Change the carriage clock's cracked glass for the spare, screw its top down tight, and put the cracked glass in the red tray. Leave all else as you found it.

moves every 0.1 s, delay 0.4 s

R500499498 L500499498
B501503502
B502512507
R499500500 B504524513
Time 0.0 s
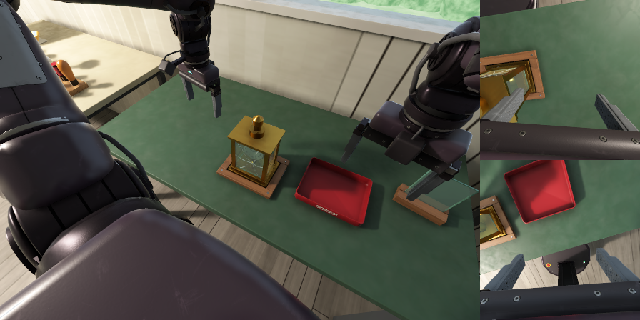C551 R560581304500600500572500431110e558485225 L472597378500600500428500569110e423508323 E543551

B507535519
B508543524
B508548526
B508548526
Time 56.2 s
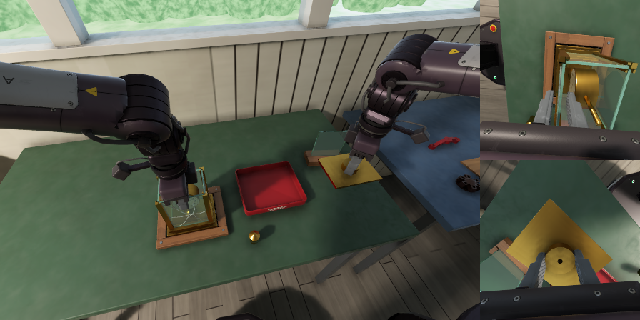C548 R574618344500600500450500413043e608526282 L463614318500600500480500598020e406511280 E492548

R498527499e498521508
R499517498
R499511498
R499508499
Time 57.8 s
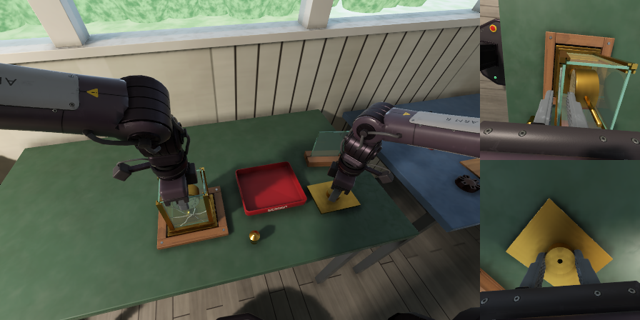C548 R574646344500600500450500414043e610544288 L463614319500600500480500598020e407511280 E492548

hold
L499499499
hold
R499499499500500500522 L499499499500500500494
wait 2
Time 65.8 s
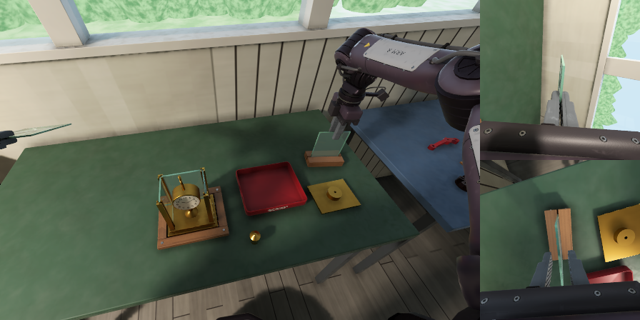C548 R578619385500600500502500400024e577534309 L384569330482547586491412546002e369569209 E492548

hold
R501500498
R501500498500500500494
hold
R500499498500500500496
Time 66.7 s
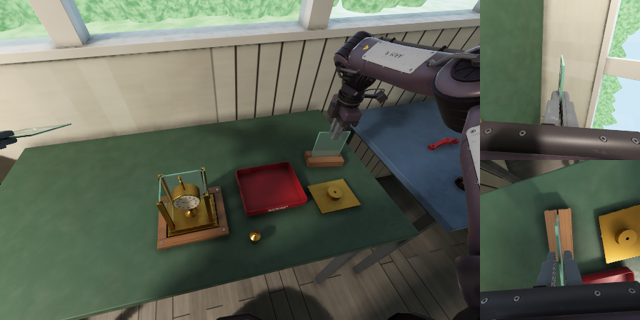C548 R578619385500600500502500400007e577534310 L384569330482547586491412546002e369569209 E492548

hold
R500500498500500500497
hold
hold
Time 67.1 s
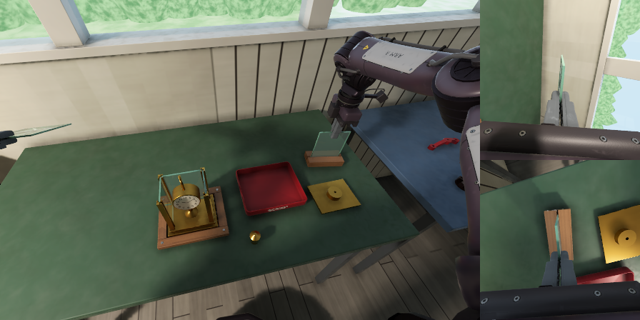C548 R578619385500600500502500400003e577534310 L384569330482547586491412546002e369569209 E492548

R500500498500500500504
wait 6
R500495498
R500489498
R501480498
R499474497
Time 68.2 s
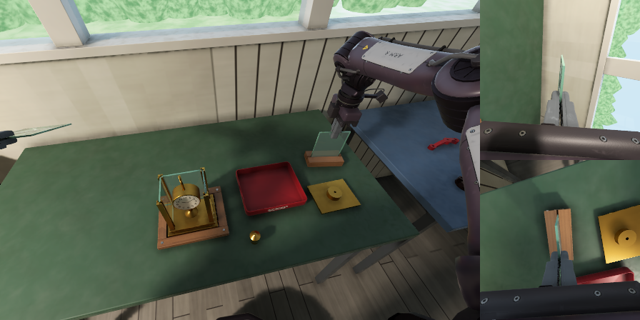C548 R578619385500600500502500400002e576534310 L384569330482547586491412546002e369569210 E492548

R492468493501499500500
R484466487500499500500
R472472479500498500500
R462480473500497500500
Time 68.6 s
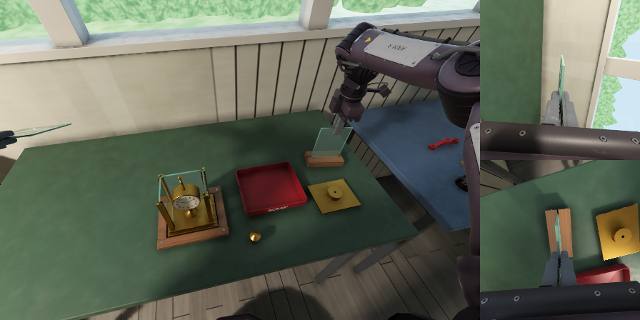C548 R577612385500600500502500400002e576530309 L384569330482547586491412546002e369569209 E492548

R459483471
R459484471499498501500e501482489
R459485471499497501500
R459484471500497500500e494483492
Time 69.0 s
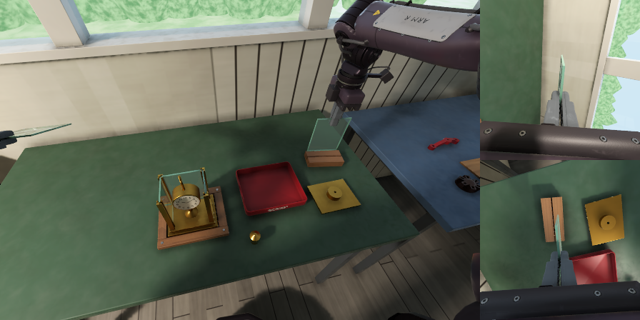C548 R565600377501600501505501400002e580521303 L384569330482547586491412546002e369569209 E492548

R459484471500497500500e491483493
R458484471e490486495
R459484471500498501500e487485495
R459484471500497501500e483483494
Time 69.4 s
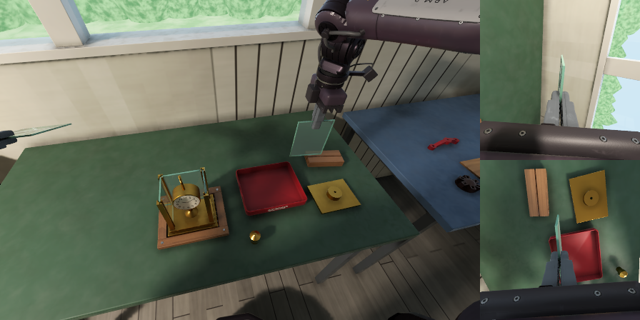C548 R547593365501600500509500400002e581513298 L384569330482547586491412546002e369569210 E492548

R460484471499497500500e482487496
R459484472500497500500e480486495
R459484472500497501500e478484493
R460484471500497501500e477487495
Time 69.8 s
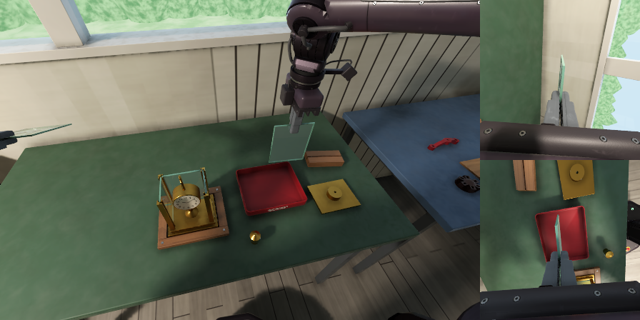C548 R528586353500600501513501401002e576506295 L384569330482547586491412546002e369569210 E492548

R459485472500497500500e476491497
R458487473e471488493
R457490474499499501500e469489493
R456493475500499501500
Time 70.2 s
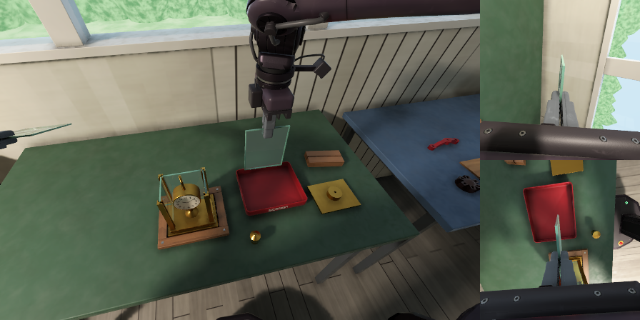C548 R509580341500600500517500402002e568499292 L384569330482547586491412546002e369569210 E492548

R455495476
R455498477
R456499479
R459500481
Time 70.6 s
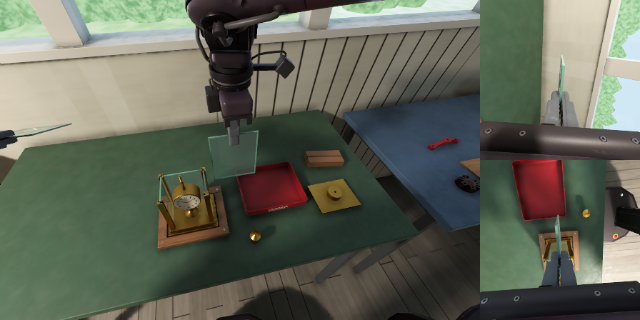C548 R489575330500600500520500402002e555495290 L384569330482547586491412546002e369569210 E492548

R469502485
R480504489
R492505494
R499505498
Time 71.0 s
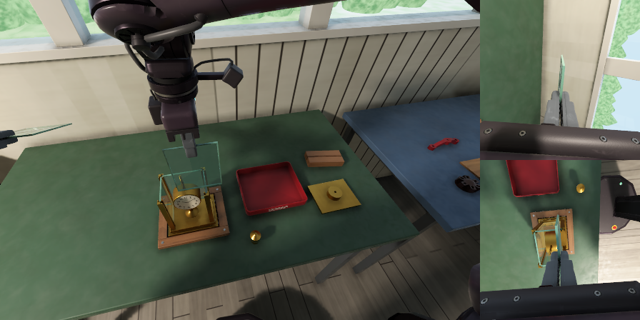C548 R469575321500600500520500402002e540496290 L385569330482547586491412546002e369569210 E492548

R502503500
hold
hold
hold
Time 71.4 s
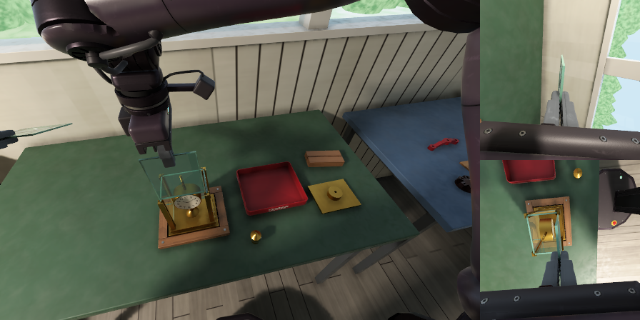C548 R463577319500600500520500402002e536498290 L385569330482547586491412546002e369569210 E492548

hold
hold
R503499499
R503499500
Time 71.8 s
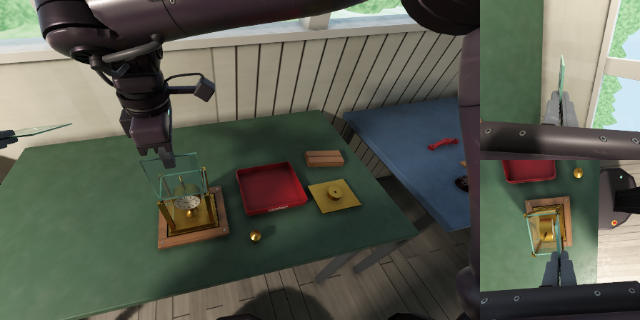C548 R463578319500600500520500402002e536498291 L385569330482547586491412546002e369569210 E492548

hold
R502499499
hold
hold
R501499499500499500500
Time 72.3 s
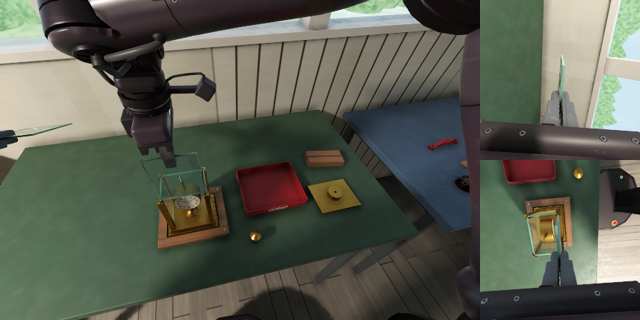C548 R464578319500600500520500402002e536498291 L385569330482547586491412546002e369569210 E492548

R502500498
R502501497500499500500
R502503498
R501505499
R501505499
R502505498
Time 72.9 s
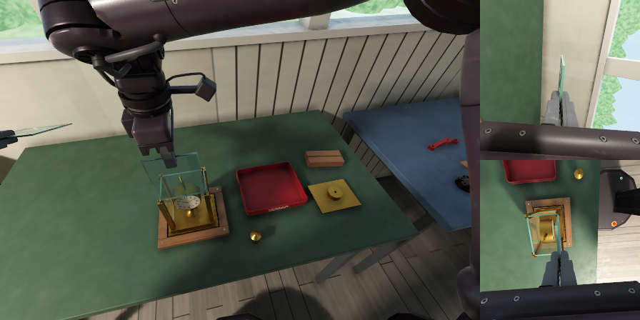C548 R464578319500600500521500402002e536498291 L385569330482547586491412546002e369569210 E492548

R502505498
R502503499
R502501499
hold
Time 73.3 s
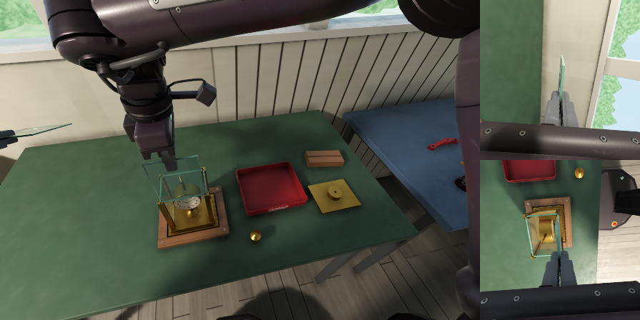C548 R464581319500600500521501402002e536499292 L385569330482547586491412546002e369569210 E492548

hold
R502508498
R502518498
R502525499
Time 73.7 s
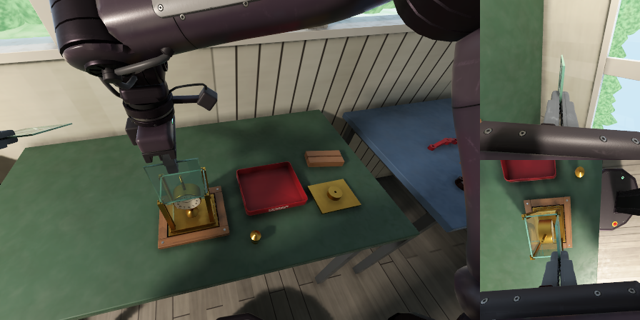C548 R464582319500600500521500402002e536499292 L385569330482547586491412546002e369569210 E492548

R502529499
R502530499
R502530498
R502530498
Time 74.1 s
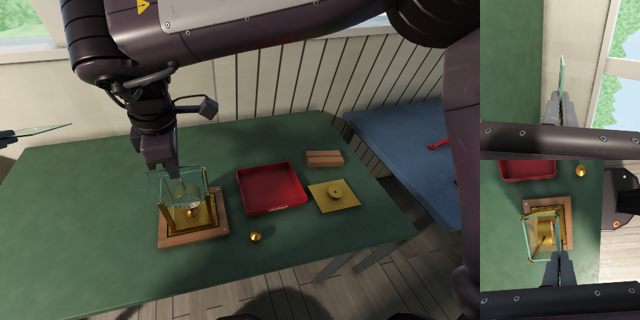C548 R464589319499600501521501402002e536502296 L385569330482547586491412546002e369569210 E492548

R502530498
R502526498
R502522498
R502516498
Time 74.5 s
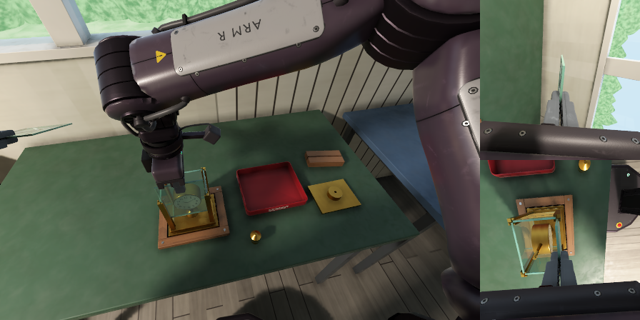C548 R464603319499600501521501402002e535509300 L385569330482547586491412546002e369569210 E492548

R502509498
R502504498
hold
hold
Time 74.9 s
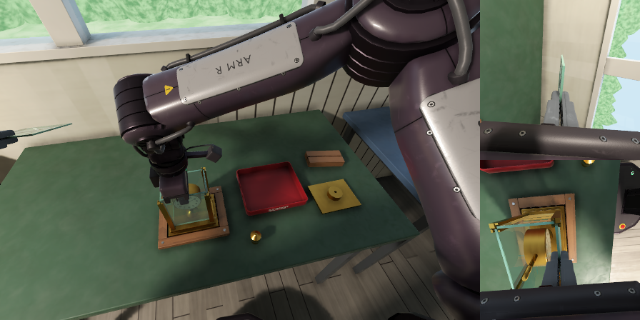C548 R464613319500600500521500402002e533514303 L385569330482547586491412546002e370569210 E492548

R501499499500500500500
hold
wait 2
R501499499500500500516
hold
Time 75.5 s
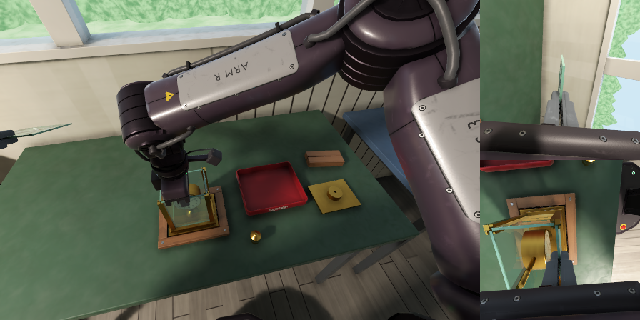C548 R464614319500600500521500402002e533515303 L385569330482547586491412546002e369569210 E492548

hold
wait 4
R502495499
R503490498
R502482498
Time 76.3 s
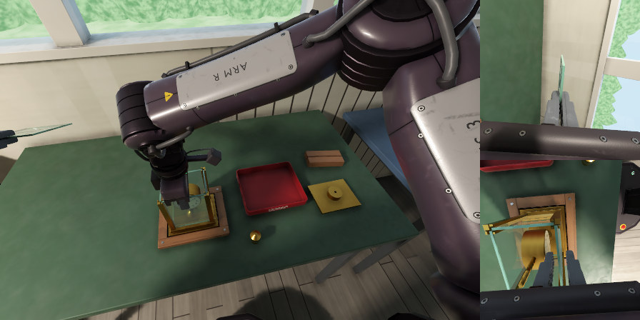C548 R464614319500600500521500402018e532515303 L385569330482547586491412546002e369569210 E492548

R502475499
R501469499
R502468499500500500540
R506473501500503500540
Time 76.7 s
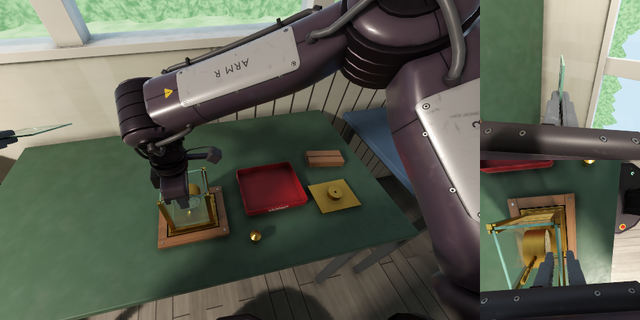C548 R464611319500600500521500402018e534512302 L385569330482547586491412546002e369569210 E492548

R512481505500507500540
R519489509499512500540
R525496511500517500540
R528500512500519500533
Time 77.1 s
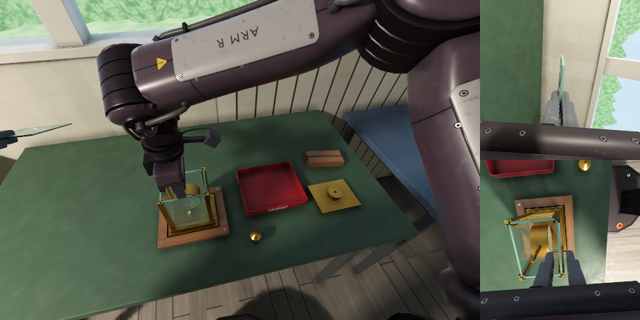C548 R464598319500600501520501402018e536506299 L385569330482547586491412546002e369569210 E492548

R528500512500519500500
R527500511500519500500
R527500511500518500500
R528501510500518500500
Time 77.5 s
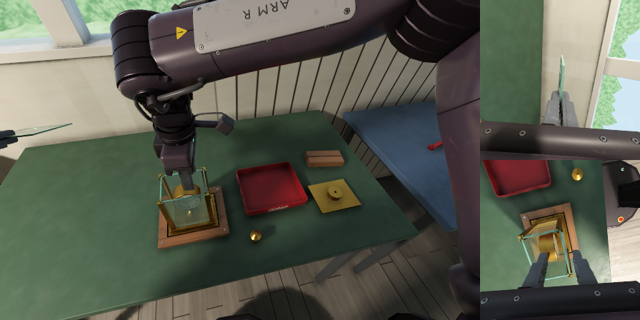C548 R473595323500600500499500400053e545506300 L385569330482547586491412546002e369569210 E492548

R528503510500518500500
R528505509500516500500
R530507509500513499500
R537511509500507499500e524504499
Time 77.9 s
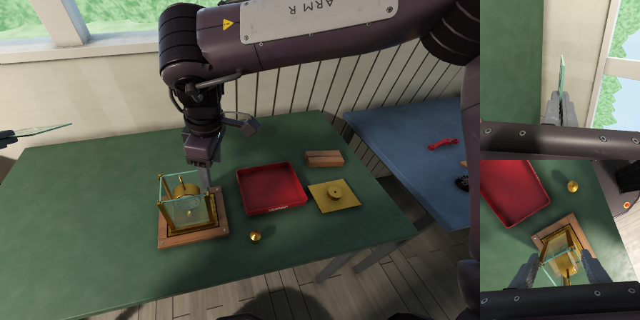C548 R485595328500600500471500404064e556508302 L385569330482547586491412546002e369569210 E492548

R544515509e531505497
R548519509e534509496
R549523507e534512496
R549524506e533513494
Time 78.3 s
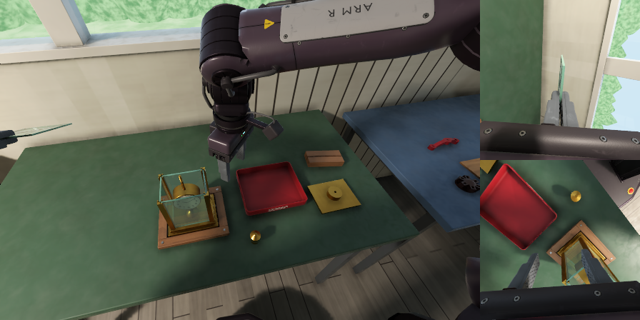C548 R497598333500600500450500413064e566510302 L385569330482547586491412546002e369569210 E492548

R549524507e531513493
R548524507e530514492
R548524506e530518492
R549525506e531523491
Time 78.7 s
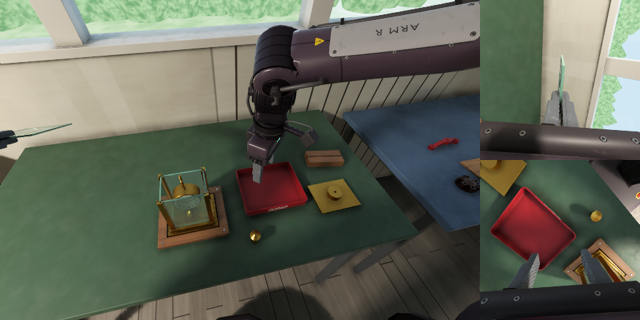C548 R518607336500600500450500413064e581515300 L384569330482547586491412546002e369569210 E492548

R550525507501501500500e528522489
R549524507e527524488
R548523506500500500500e524525489
R547523506e521525489
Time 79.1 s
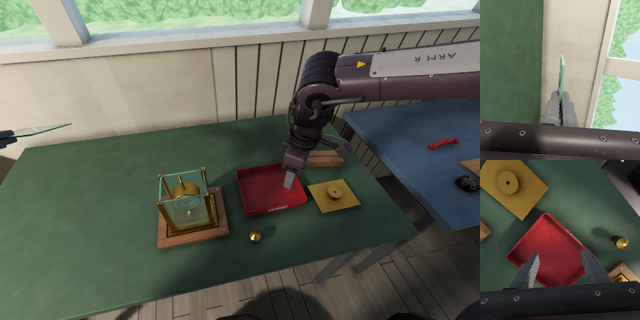C548 R539618339500600500450500413064e596523295 L384569330482547586491412546002e369569210 E492548

R544522506e517521489
R535517504
R523511503
R512505501
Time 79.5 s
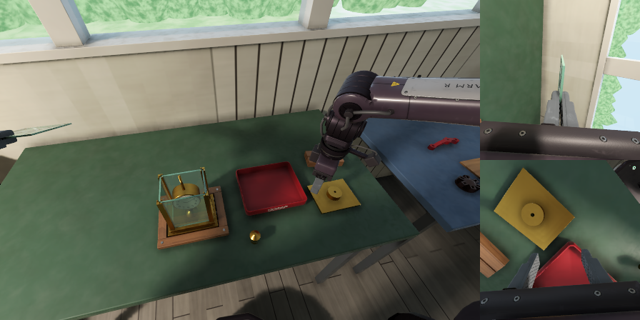C548 R561629342500600500450500414064e607534289 L384569330482547586491412546002e369569210 E492548

R504502499
hold
hold
R500499499
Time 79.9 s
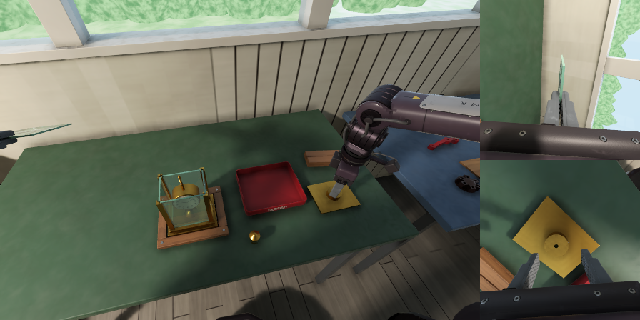C548 R574636344500600500450500414064e610538286 L384569330482547586491412546002e369569210 E492548

hold
hold
R499499499
hold
R499499499
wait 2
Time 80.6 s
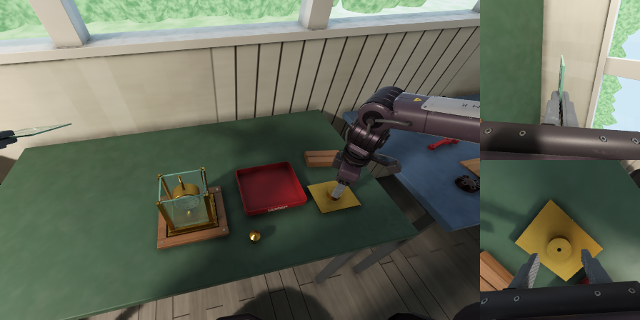C548 R574636344500600500450500414064e610538286 L384569330482547586491412546002e369569210 E492548

R501505499e500507502
R501512499e500511503
R502516499500499500500e499511504
R501517500e498510505
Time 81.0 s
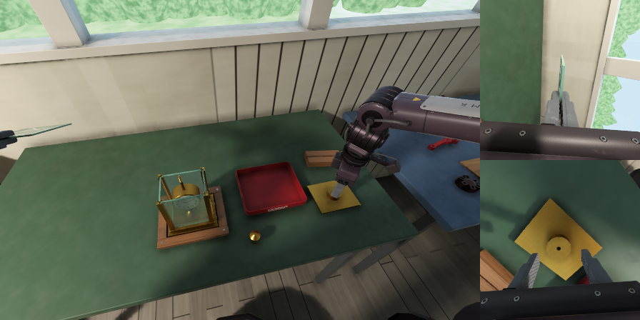C548 R574636344500600500450500414064e610538287 L384569330482547586491412546002e369569210 E492548

R501516500e498508504
R501512500e499508503
Re499505502
R500501499
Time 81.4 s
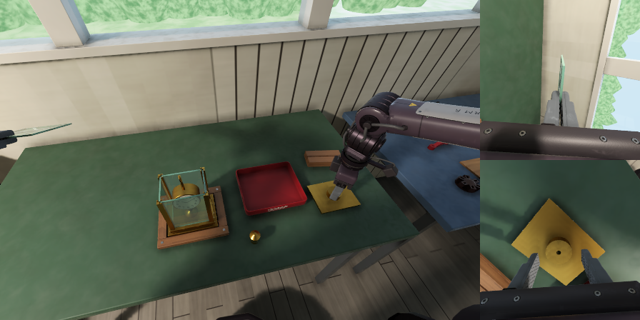C548 R574642344500600500450500413064e610543288 L384569330482547586491412546002e369569210 E492548

hold
R500499499501500500460
R500499499500500500460
R500499499500500500460
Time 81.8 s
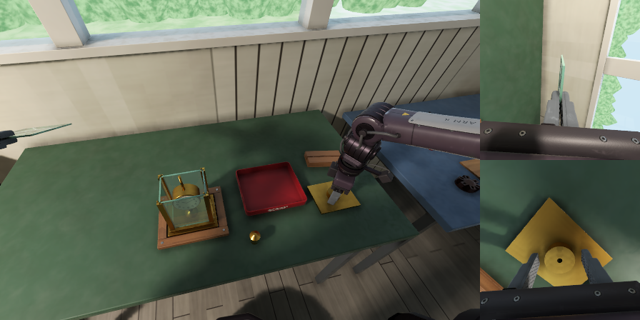C548 R574646345500600500450500413064e610545288 L384569330482547586491412546002e369569210 E492548

hold
R501500499500500500460
R501500499500500500490
R501500499500500500490
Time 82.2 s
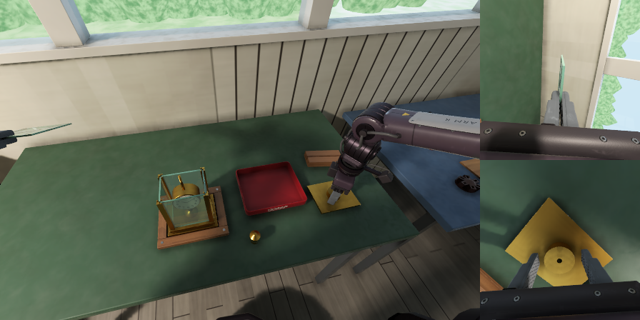C548 R574646345500600500450500413060e610545288 L384569330482547586491412546002e369569210 E492548

R501500499500500500490
hold
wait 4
R500491499
R500479499
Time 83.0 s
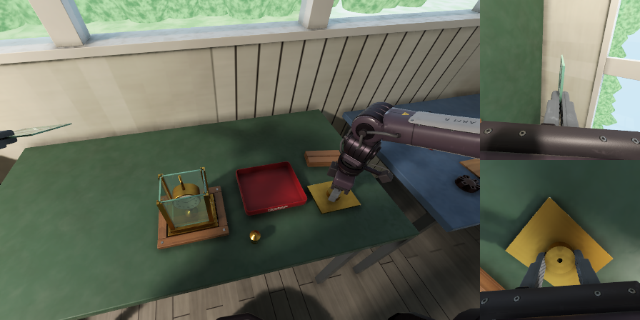C548 R574646345500600500450500413043e610545288 L384569330482547586491412546002e369569210 E492548

R500464500
R500453499
R499447499
R500445499e499479495
R499445499e496471495
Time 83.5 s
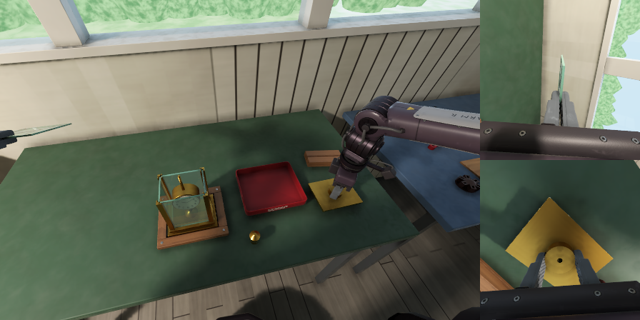C548 R574638344500600500450500413043e611543286 L384568330482547586491412546002e369569209 E492548

R496445499e492465496
R489447497500501500500e486460497
R480451496e481459499
R467461494e478465503
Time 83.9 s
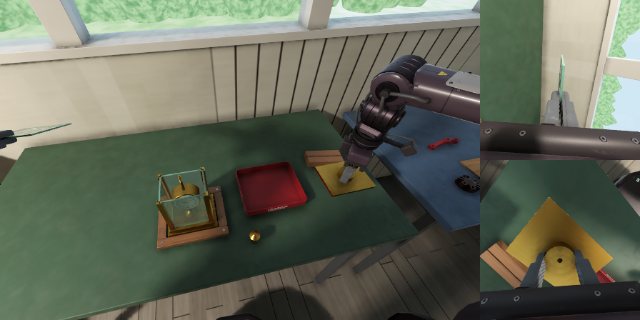C548 R574615345500600500450500413043e612534282 L384568330482547586491412546002e369569210 E492548

R457472492e474468506
R452484492e473475510
R449493491e474485514
R447498490e473491517
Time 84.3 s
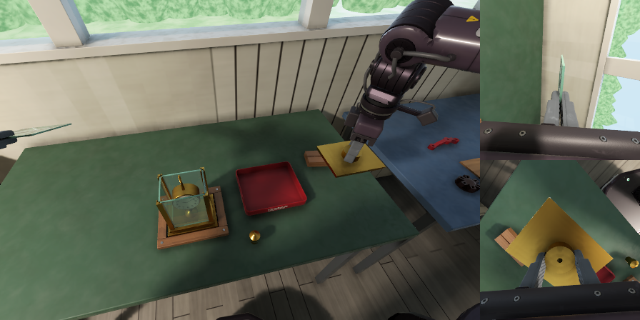C548 R565595343500600500450500414043e605518282 L384569330482547586491412546002e369569210 E492548

R448499491e472493518
R448499491e469493519
R448498491e467494518
R448498490e465496517
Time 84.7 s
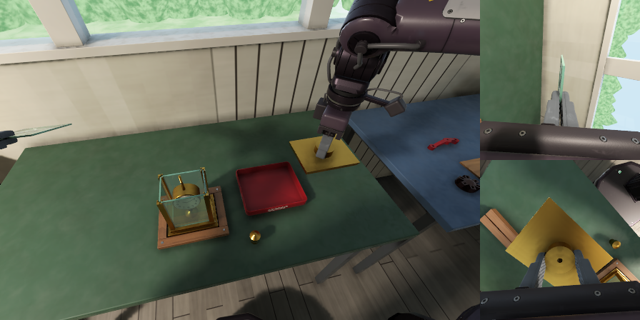C548 R543591340501600500449500414043e594510287 L384569330482547586491412546002e369569210 E492548

R448499490e462497516
R448499491e458493511
R449498491e455490506
R450498491e455494505
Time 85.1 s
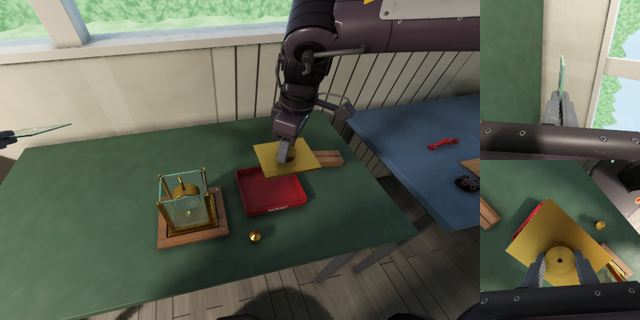C548 R519591337501600500450500414043e580507294 L384569330482547586491412546002e369569210 E492548

R449498491
R449498491
R450498491
R451498491
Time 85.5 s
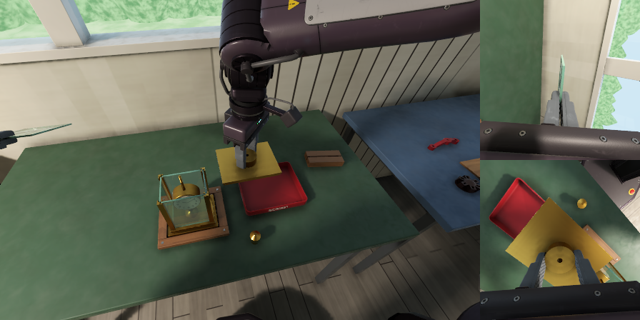C548 R496591333501600500450500414043e561504298 L384569330482547586491412546002e369569210 E492548

R454499491
R466503493
R479507495
R491509498
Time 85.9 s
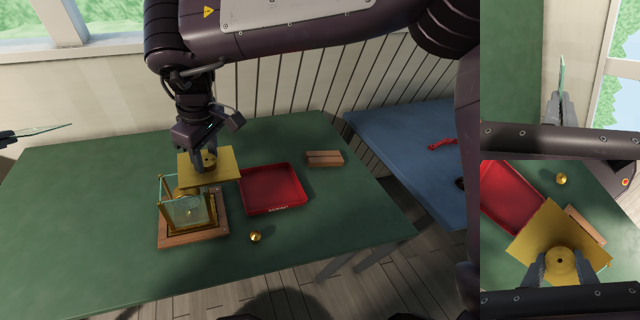C548 R473591330501600500450500414043e541506299 L385569330482547586491412546002e369569210 E492548

R499509499
R502505499
hold
hold
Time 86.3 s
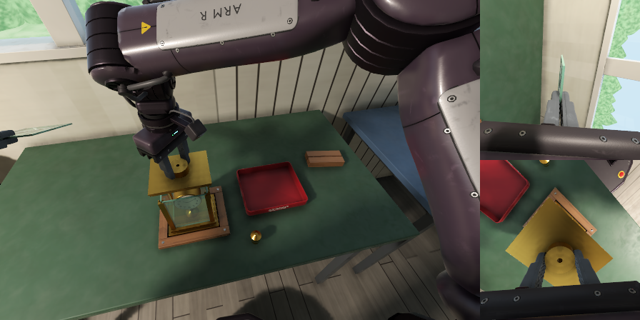C548 R462595328500600500450500414043e531509299 L385569330482547586491412546002e370569210 E492548

hold
R502498499
R503498499
R504498499
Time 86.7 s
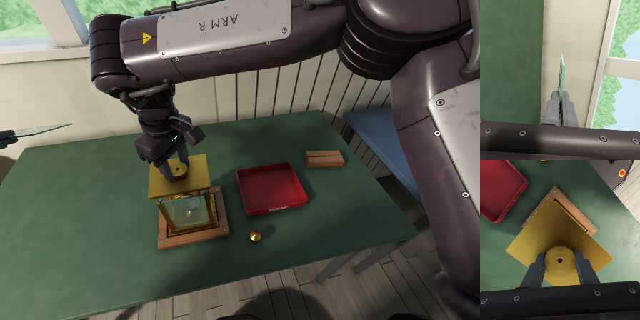C548 R461596328500600500450500414043e531510300 L385569330482547586491412546002e369569210 E492548

R503498499
hold
hold
R501499499
